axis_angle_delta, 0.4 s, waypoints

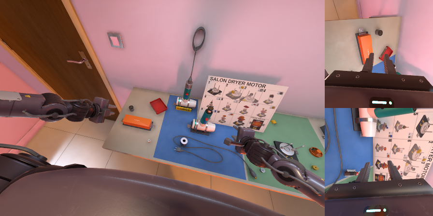R 465 -295 178, 74 -1 -68, 67 11 73, 44. L 433 354 227, 61 -11 -79, 78 -14 62, 25. Base. Camera 125 16 757, 57 12 -81, 21 -98 0

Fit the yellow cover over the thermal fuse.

right position: 0.7 -4.7 -1.2; rotation: 0.60 0.45 -0.66 26.1
left position: 0.0 0.0 0.0
base: 0.0 0.0 0.0
